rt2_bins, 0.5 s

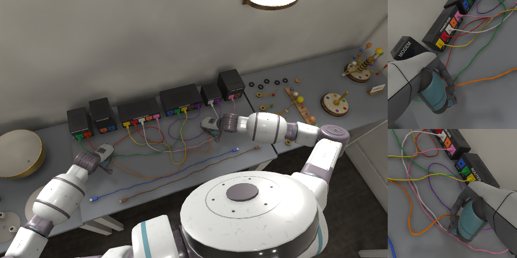R 582 -227 46, -5 -15 -99, 87 48 -11, 0, tips 24 48 133, 28 68 136, 9 55 84. L 589 348 47, -2 13 -99, -85 51 8, 0, tips 24 -48 133, 28 -68 135, 9 -54 86. Base. Camera 52 148 1269, 42 -21 -88, -33 -94 7

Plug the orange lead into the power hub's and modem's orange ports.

0 169 212 131 128 132 196 255 128 128 128 128 128 128 128 128 130 167 128 130 125 130 62 255 128 128 128 128 128 128 128 128 129 128 128 128
